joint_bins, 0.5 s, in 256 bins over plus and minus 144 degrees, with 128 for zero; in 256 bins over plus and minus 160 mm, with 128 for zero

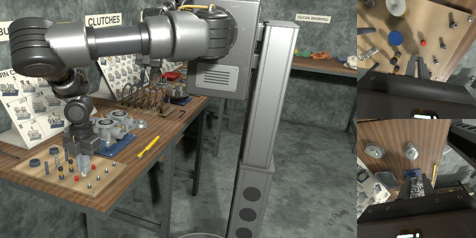R joints 98 49 -106 136 -59 -2 85, 379 -204 1049, 0 34 -94, -100 0 0, 28. L joints 87 34 -125 111 -56 -15 65, 429 260 883, 0 0 -100, -99 14 0, 8. Torso joints 849. Base. Camera -20 986 1428, 18 -90 -40, -97 -23 6

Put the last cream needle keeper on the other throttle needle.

128 128 128 128 128 128 128 64 131 127 130 131 125 130 133 0 128 128 128 128
